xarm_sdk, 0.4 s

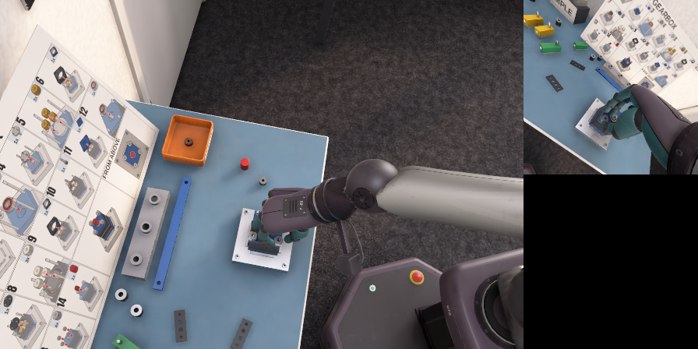R 448 -213 121, -1 0 -100, 96 -28 -1, 17, tips 15 31 125, 23 62 126, 6 62 126, -10 40 66, -21 39 59. Base. Camera 584 14 925, -15 -40 -91, -97 24 6
arm.set_servo_cartesian([448.3, -212.8, 121.1, -179.4, 0.1, 73.5])
arm.set_gripper_position(146)
arm.move_thumb(15.2, 30.8, 124.8)
arm.move_index(23.4, 62.3, 126.0)
arm.move_middle(6.0, 62.4, 125.5)
arm.move_ring(-10.1, 40.3, 65.9)
arm.move_little(-21.2, 38.8, 59.4)
base.move(0.0, 0.0, 0.0)

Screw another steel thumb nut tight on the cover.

arm.set_servo_cartesian([449.1, -212.8, 122.6, -179.9, 0.0, 119.2])
arm.set_gripper_position(149)
arm.move_thumb(15.5, 30.7, 124.8)
arm.move_index(23.3, 62.2, 126.0)
arm.move_middle(6.0, 62.5, 125.6)
arm.move_ring(-10.1, 40.2, 65.8)
arm.move_little(-21.5, 39.6, 58.6)
base.move(-0.1, 0.1, 0.0)
